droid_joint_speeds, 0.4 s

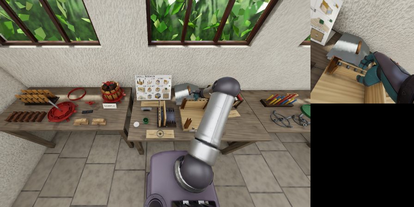R joints 28 64 5 74 58 7 -72, 682 -241 988, 4 -1 -100, 98 -19 4, 25, tips 14 26 125, 24 67 125, 6 67 126, -10 41 64, -21 39 59. Torso joints 882. Base. Head 0 52. Camera 19 152 1760, 61 0 -79, 0 -100 0

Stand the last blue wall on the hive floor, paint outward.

[-0.28, -0.15, 0.11, 0.44, 0.43, -0.77, 0.36, 0.74, 0.000, 0.000, 0.000, 0.000, 0.000, 0.000, 0.000, 0.000, 0.000, 0.000, 0.000, 0.004, 0.000, 0.000, 0.000, -0.001, 0.000, 0.000, 0.000, 0.00, 0.00]
